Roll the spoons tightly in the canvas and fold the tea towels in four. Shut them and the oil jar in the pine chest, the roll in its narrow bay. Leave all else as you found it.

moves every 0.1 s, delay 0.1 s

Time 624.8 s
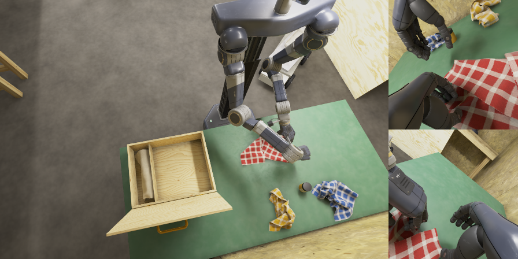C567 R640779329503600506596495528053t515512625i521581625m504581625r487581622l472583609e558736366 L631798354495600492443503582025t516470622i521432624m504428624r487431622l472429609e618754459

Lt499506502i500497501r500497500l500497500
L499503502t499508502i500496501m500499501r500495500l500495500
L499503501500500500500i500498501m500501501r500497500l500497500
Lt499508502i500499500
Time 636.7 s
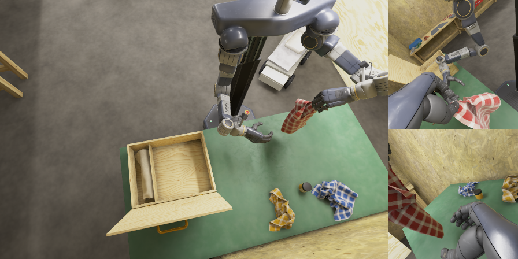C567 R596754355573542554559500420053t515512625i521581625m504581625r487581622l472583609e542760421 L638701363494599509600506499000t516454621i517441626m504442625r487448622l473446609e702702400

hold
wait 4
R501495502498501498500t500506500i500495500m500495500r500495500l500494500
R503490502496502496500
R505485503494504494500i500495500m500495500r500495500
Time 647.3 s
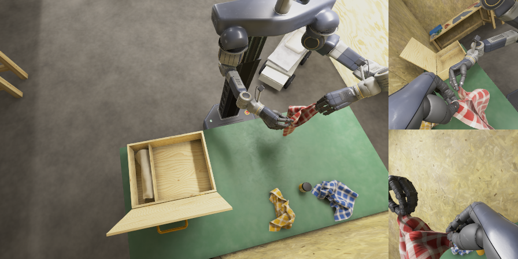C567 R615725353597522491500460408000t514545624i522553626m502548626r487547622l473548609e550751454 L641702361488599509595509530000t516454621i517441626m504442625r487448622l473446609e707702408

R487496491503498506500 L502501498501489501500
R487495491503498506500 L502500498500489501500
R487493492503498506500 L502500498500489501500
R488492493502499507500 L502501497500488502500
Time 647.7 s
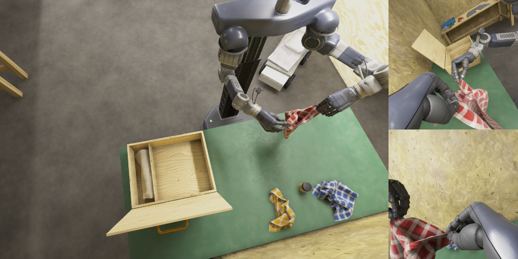C567 R609723349595532495507465406000t514545624i522553626m502548625r487547622l473548609e548757442 L642702359485599507587510547000t516454621i517441626m504442625r487448622l473446609e710703413

R489490494501499508500 L502502497500488502500
R490488494500499509500 L503502497500489502500
R490487494500499509500 L503502497500489502500e500509506
R491487494500499509500 L502502496500489502500
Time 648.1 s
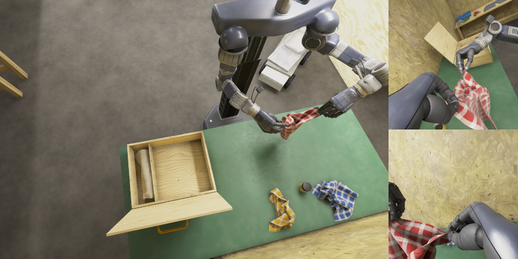C567 R605720346590543497512467406000t514545624i522553626m502548625r487547622l473548609e545759431 L643703358481598505579513560000t516454621i517441626m504442625r487448622l473446609e711705416

R491487494501499509500 L502502496500489502500
R491487495501499509500 L503503497500489502500
R491487496500499509500 L503503497500489502500
R491487495500499510500 L503502497500489502500
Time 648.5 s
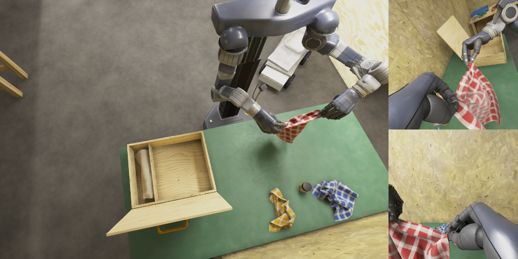C567 R601715343584555499518470406000t514545624i522553626m502548625r487547622l473548609e538760413 L645705355477597501567515572000t516454621i517442626m504442625r487448622l473446609e711708419

R491486495500499510500 L502502497500489502500
R491487495500499509500 L503502497500489502500
R493490496500499507500 L502502497500491502500
R495492497500499505500 L501501499500494501500
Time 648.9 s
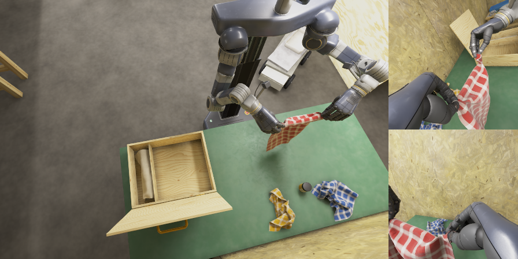C567 R597710340575567500523473406000t514545624i522553626m502548625r487547622l473548609e530753392 L646706353474596497553517583000t516454621i517442626m504442625r487448622l473446609e711710422

L500500500499497500500
R498498501500500501500
hold
hold
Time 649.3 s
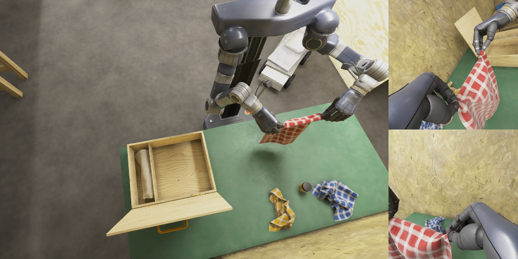C567 R596709340573569500524474406000t514545624i522553626m502548625r487547622l473548609e529752388 L646706353474596496550518585000t516454621i517442626m504442625r487448622l473446609e711711423

hold
hold
hold
hold
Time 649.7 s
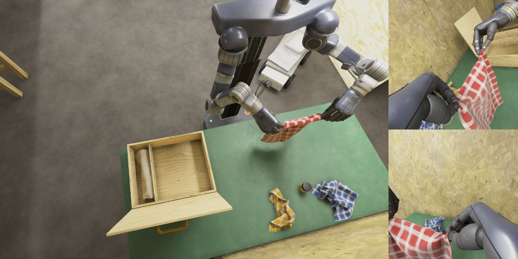C567 R596709340573568500524474406000t514545624i522553626m502548625r487547622l473548609e529752388 L646706353474596496551518584000t516454621i517442626m504442625r487448622l473446609e711711423

hold
hold
hold
hold
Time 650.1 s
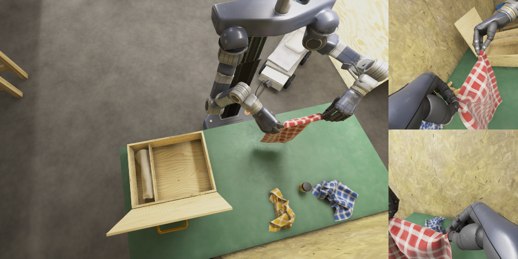C567 R596709340573568500524474407000t514545624i522553626m502548625r487547622l473548609e529752388 L646706353474596496551518584000t516454621i517442626m504442625r487448622l473446609e711711423

L500500501500499500500
R500499501500500501500 L500501502501497500500
R499498501501501503500 L500503502501495500500
R499496501501501504500 L500505502500493499500
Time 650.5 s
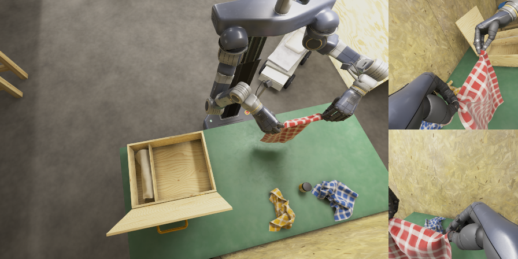C567 R596709340572570500524475406000t514545624i522553626m502548625r487547622l473548609e529751387 L646707353474596496547517587000t516454621i517442626m504442625r487448622l473446609e712711424

R499495501501501505500 L501507502500491498500
R499495501501501506500 L501508502501490498500
R499494501501501506500 L501508502501490498500r500501500e503498505
R499494501502501506500 L501508502500490498500e503498506
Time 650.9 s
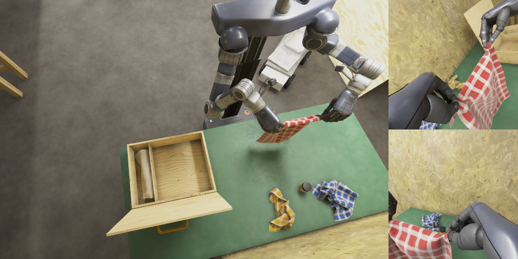C567 R596707340566575500525479406000t514546624i522553626m502548626r487547622l473548609e527746378 L647710353477597493535515593000t516454621i517442626m504442625r487448622l473446609e712711426

R498495501502502506500 L501507502500490498500
R498496501501501505500 L501506502501492499500
R499496501500501504500 L501504502501495499500
L500502501500497499500i503521491
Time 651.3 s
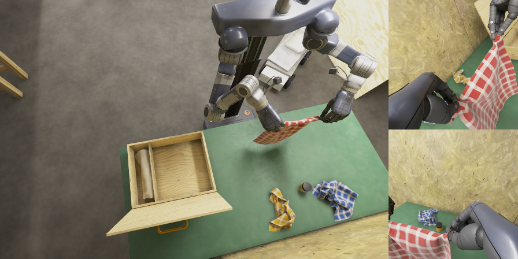C567 R595705340560580501525482405000t514546624i522553626m502548626r487547622l473548609e527742373 L648713353479597491524514596000t517454621i517441626m504442625r487449622l473446609e713711427

R499499501500500501500
hold
Lt501475486l500501500
Lm500508496
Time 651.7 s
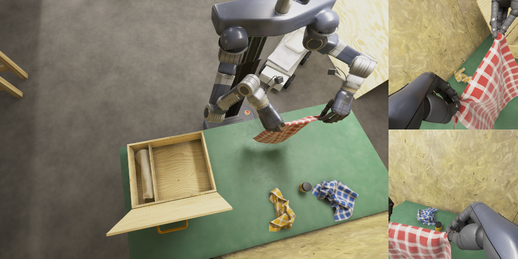C567 R595705340559581501525483405000t514546624i522553626m502548626r487547622l473548609e527740371 L648714353480598491523514596000t520454621i521442626m504444625r487449622l473446609e713711427

B499499500
B492496500
B479489500
B466482500
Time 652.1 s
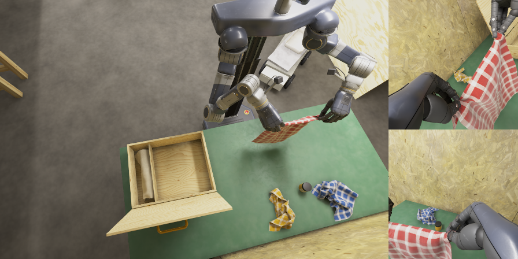C567 R594706340559581501525483405000t514546624i522553626m502548626r487547622l473548609e526740372 L647714354480598491523513596000t520454621i521441626m504445624r487449622l473447609e712711428

B456476500
B450473499
R496499502 B449472499
B453475499
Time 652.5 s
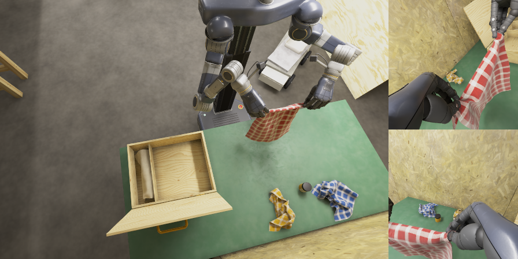C567 R575705361560580500524482405000t514546624i522553626m502548626r487547622l473548609e508740392 L628713375481598491523514596000t520454621i521441626m504445624r487449622l473447609e694710447

B461479500
B472485500
B485491500
hold
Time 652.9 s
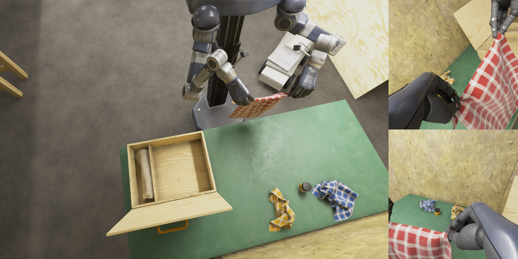C567 R565705372560580500524482405000t514546624i522553626m502548626r487547622l473548609e498740403 L617713385481598491523514596000t520454621i521441626m504445624r487449622l473447609e683711458

hold
hold
hold
hold
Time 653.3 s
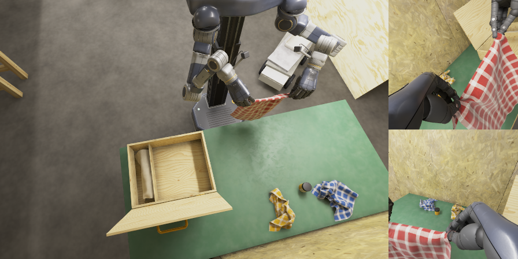C567 R567706370559581501524483405000t514546624i522553626m502548626r487547622l473548609e498740403 L619714383480598491523513596000t520454621i521441626m504445624r487449622l473447609e684711458

hold
hold
hold
hold
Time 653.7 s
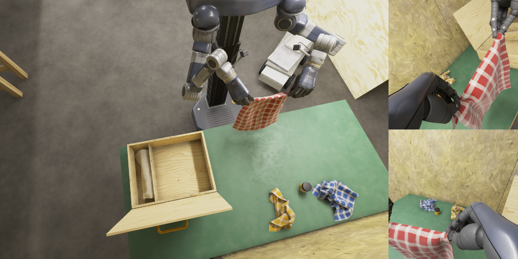C567 R565705371559580500524482405000t514546624i522553626m502548626r487547622l473548609e498740403 L618713385480598491523514596000t520454621i521441626m504445624r487449622l473447609e684711458

hold
hold
hold
hold
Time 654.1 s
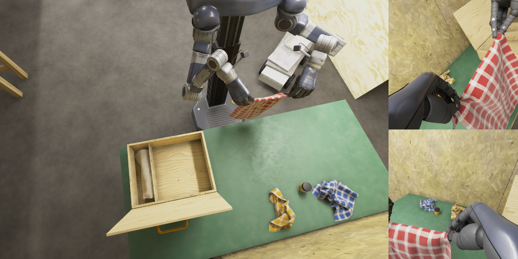C567 R566705371559581500524483405000t514546624i522553626m502548626r487547622l473548609e498740403 L618714384480598491523513596000t520454621i521441626m504445624r487449622l473447609e684711458

hold
hold
hold
hold
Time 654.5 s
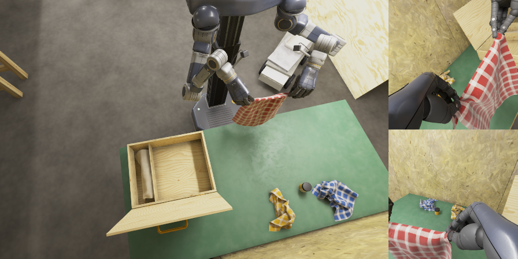C567 R566705371559581500524483405000t514546624i522553626m502548626r487547622l473548609e498740403 L618714384480598491523514596000t520454621i521441626m504445624r487449622l473447609e684711458

hold
hold
hold
hold
